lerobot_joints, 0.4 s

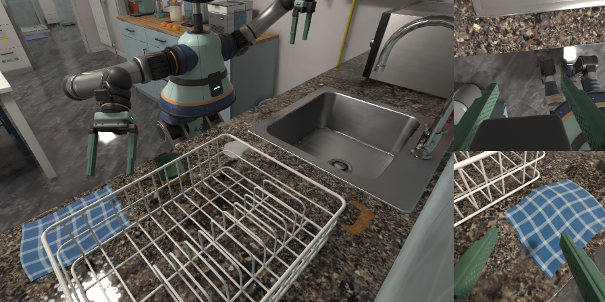R joints 100 92 -82 104 -126 77 55, 453 -611 992, 56 -52 -64, -70 -72 -2, 80. L joints 145 44 -108 89 129 -113 46, 372 250 1119, -1 0 -100, 0 -100 0, 80. Torso joints 220. Camera 957 -718 1380, -58 55 -61, 69 72 -1
{"right_j1.pos": 100.4, "right_j2.pos": 92.5, "right_j3.pos": -82.3, "right_j4.pos": 103.7, "right_j5.pos": -126.0, "right_j6.pos": 77.0, "right_j7.pos": 54.8, "right_grip.pos": 100, "left_j1.pos": 145.1, "left_j2.pos": 44.5, "left_j3.pos": -108.1, "left_j4.pos": 88.6, "left_j5.pos": 129.2, "left_j6.pos": -112.8, "left_j7.pos": 45.9, "left_grip.pos": 100, "t1.pos": 220.0}

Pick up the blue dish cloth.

{"right_j1.pos": 99.3, "right_j2.pos": 87.6, "right_j3.pos": -80.4, "right_j4.pos": 89.0, "right_j5.pos": -128.2, "right_j6.pos": 79.9, "right_j7.pos": 53.7, "right_grip.pos": 100, "left_j1.pos": 145.1, "left_j2.pos": 44.5, "left_j3.pos": -108.1, "left_j4.pos": 88.7, "left_j5.pos": 129.2, "left_j6.pos": -112.9, "left_j7.pos": 45.9, "left_grip.pos": 100, "t1.pos": 219.9}
